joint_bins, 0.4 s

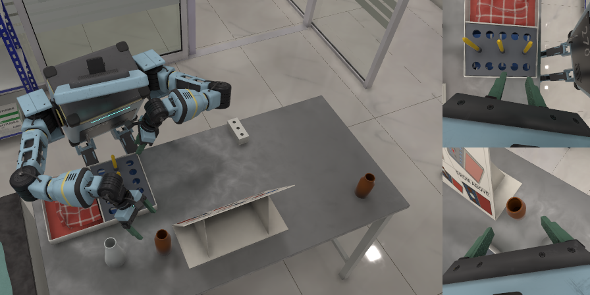R joints 129 28 -82 80 87 -73 16, 666 -94 1011, 40 31 -86, 61 -79 0, 100. L joints 131 32 -72 117 117 -83 -20, 367 27 1044, -14 -39 -91, -94 35 -1, 40. Torso joints 346. Base. Camera 1380 -298 2361, -50 36 -79, 54 84 4

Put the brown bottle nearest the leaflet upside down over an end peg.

119 114 126 106 122 137 120 190 128 128 128 128 128 128 128 93 128 128 128 128
